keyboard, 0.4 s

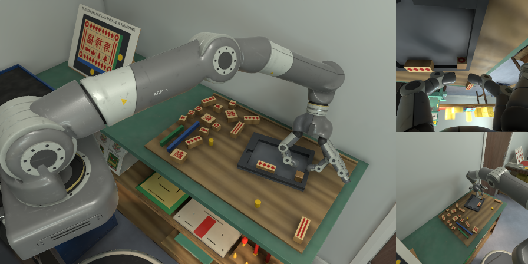R 321 737 621, -16 87 -47, 90 -7 -42, 24, tips 0 -24 158, 30 124 157, 0 22 160, -30 125 157. Camera 805, 0 68 73, 100 0 0

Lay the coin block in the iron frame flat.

> d1 f4 e1
